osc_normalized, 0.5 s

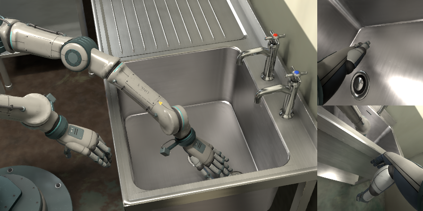R 499 0 205, 0 0 -100, 95 32 0, 93, tips 15 -10 122, 21 103 119, 4 105 123, -13 105 119, -28 101 98. L 753 196 2, -10 0 -100, -99 -3 10, 27, tips 55 -104 74, 27 -140 92, 4 -151 96, -17 -141 93, -40 -121 80. Camera 1021 -629 1252, -29 61 -73, 92 40 -3

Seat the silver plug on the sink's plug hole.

[0.000, 0.000, 0.000, 0.000, 0.000, 0.000, -1.00, 0.000, 0.000, 0.000, 0.000, 0.000, 0.000, 0.000, 0.000, 0.000, 0.000, 0.000, 0.000, 0.000, 0.000, 0.000, -0.008, -0.001, -0.004, 0.000, 0.000, 0.000, 0.45, 0.000, 0.000, 0.000, 0.000, 0.000, 0.000, -0.002, 0.009, 0.006, 0.000, 0.000, 0.000, 0.000, 0.000, 0.000]
